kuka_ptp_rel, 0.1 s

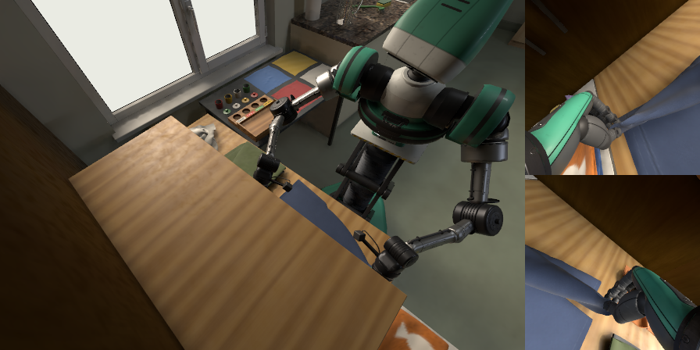R joints 51 42 -44 91 37 -71 37, 612 -231 126, 0 1 -100, 100 -4 0, 0, tips 17 36 124, 22 50 126, 5 46 125, -13 47 121, -28 49 109. L joints 47 31 -37 89 30 -73 30, 618 190 116, 0 -1 -100, -100 4 0, 0, tips 15 -33 124, 21 -50 126, 4 -47 125, -12 -47 122, -28 -49 110. Torso joints 261. Base. Camera 874 94 949, -41 -41 -81, -65 76 -6

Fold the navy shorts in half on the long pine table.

R: PTP_REL {A1 -0.10, A2 1.06, A3 0.63, A4 2.47, A5 0.59, A6 -1.63, A7 0.68}
L: PTP_REL {A1 -0.42, A2 0.22, A3 0.02, A4 0.63, A5 -0.12, A6 -0.08, A7 0.29}
L: GRIP(0.2)
